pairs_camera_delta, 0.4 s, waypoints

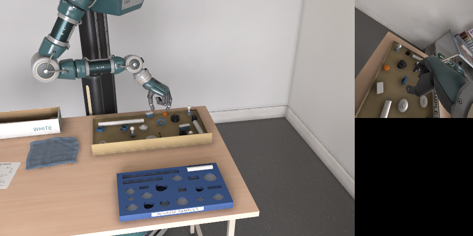R -70 -44 1644, 0 88 48, 100 2 -3, 29, tips 15 16 125, 15 77 125, 6 44 74, -10 40 66, -21 39 60. Base. Camera 1600, 0 -87 -49

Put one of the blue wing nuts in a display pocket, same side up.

position x=+0 y=+3 z=+5 rotation rx=-27.0 ry=-0.2 rz=+0.8 grip=+1 thumb thumb_x=+0 thumb_y=+1 thumb_z=+0 index index_x=+0 index_y=-1 index_z=+0 middle middle_x=+0 middle_y=+0 middle_z=+0 ring ring_x=+0 ring_y=+0 ring_z=+0 little little_x=+0 little_y=+0 little_z=+0 | base forward=+0 left=+0 turn_left=+0.0
